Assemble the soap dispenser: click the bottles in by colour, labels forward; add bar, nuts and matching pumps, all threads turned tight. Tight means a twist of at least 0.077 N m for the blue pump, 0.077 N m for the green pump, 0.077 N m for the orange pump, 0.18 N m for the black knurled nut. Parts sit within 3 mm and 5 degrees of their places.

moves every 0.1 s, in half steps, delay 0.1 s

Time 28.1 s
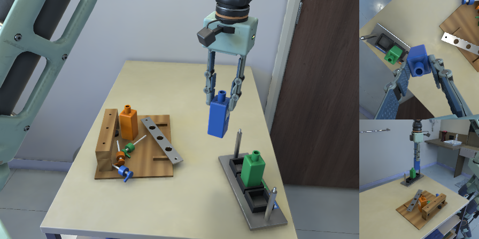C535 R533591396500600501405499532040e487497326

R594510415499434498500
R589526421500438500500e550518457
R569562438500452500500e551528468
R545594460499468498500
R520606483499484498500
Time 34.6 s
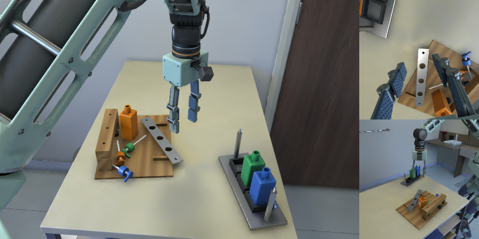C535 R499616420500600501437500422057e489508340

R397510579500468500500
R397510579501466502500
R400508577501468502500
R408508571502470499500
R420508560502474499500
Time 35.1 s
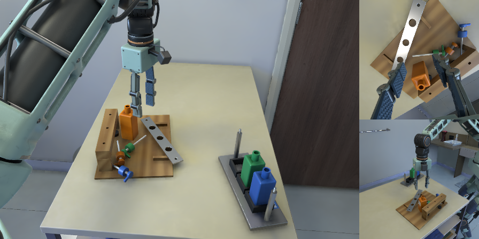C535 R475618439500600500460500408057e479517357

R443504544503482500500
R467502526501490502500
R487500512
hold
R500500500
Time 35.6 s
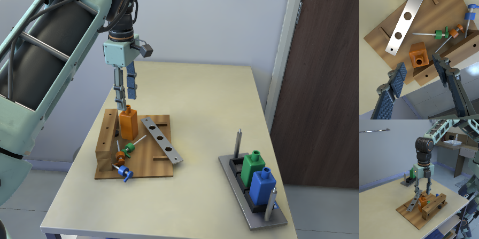C535 R466619446500600500469500405057e475522363

hold
R500504500
R500516500
R502532499
R500552500e511524509
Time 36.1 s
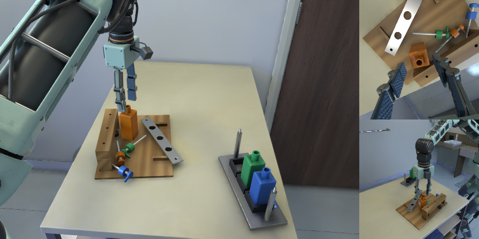C535 R466622446499600500469500405057e475523363

R500564500502500499500
R500558500
R499542498
R499520498
R500506500
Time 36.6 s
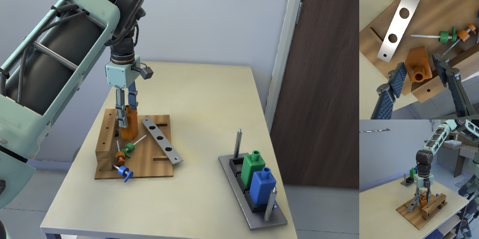C535 R466635446500600501469501405057e477529366

hold
R501500502500500500473
hold
hold
hold
hold
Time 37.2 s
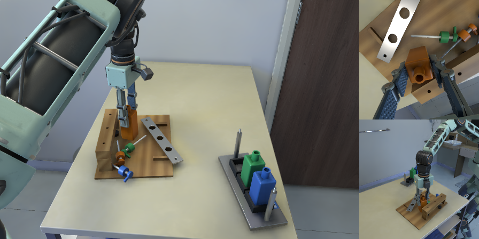C535 R466635446500600501469501405041e477529366

hold
hold
hold
R500486500
R503470498
R516456491500508500500
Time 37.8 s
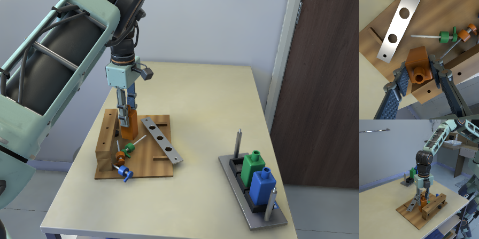C535 R466633446500600501469501405040e477527365

R537450483500516500500
R569448470500524500500
R593450455498528501500
R609454449498532501500
R615456447500532500500
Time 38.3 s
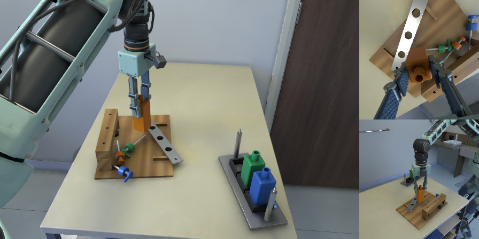C535 R483620438500600501451501413040e484517354

R615458447500530500500
R615458447499530498500
R616456449499532498500
R615456447500532500500
R612458447500532500500e534496461
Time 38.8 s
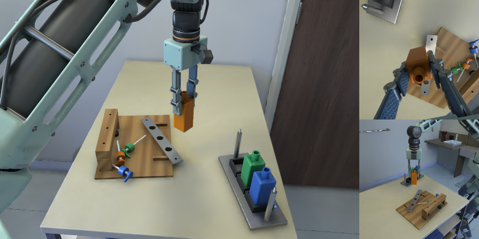C535 R514609423500600501428501431040e492511341

R615460447499532498500
R613470448499532498500
R607486450500534500500
R585530461500538500500
R559574472499538498500
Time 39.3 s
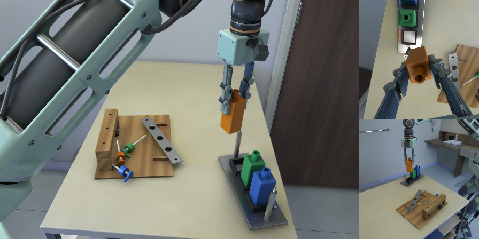C535 R544602409500600501410500457040e501514335

R528600487499532498500
R508598497499526498500
R500576500500518500500
R497544502500510500500
R497518500
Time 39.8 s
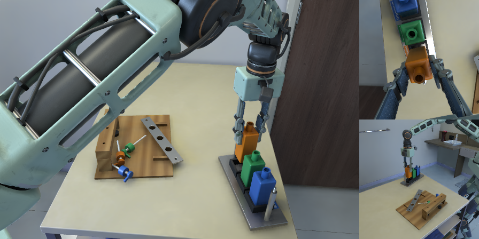C535 R549625407500600500402500480040e505523338

R497504500502502499500
hold
R500498500500500500500
hold
hold
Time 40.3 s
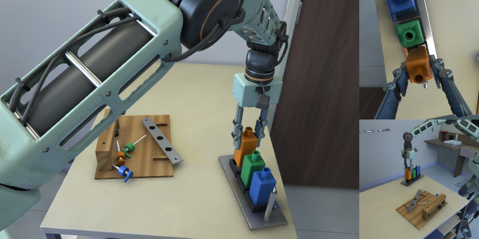C535 R549626407500600501402501482041e505522338

R500510500
R500520500
R500528500
R500528500
R500530500
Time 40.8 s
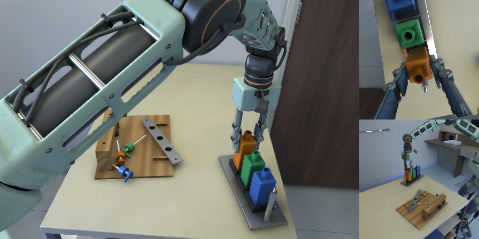C535 R549631407500600501402501482041e506525339

R500534500
R500536500
R500536500
R500538500
hold
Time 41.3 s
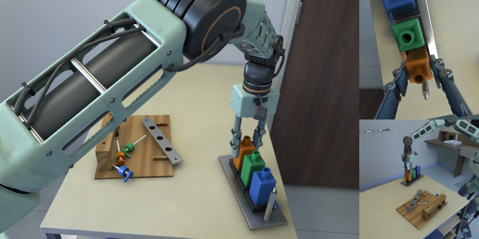C535 R549634407501600501402501482041e506527340

hold
R500528500
R500518500
R500506500
R500498500
R500496500
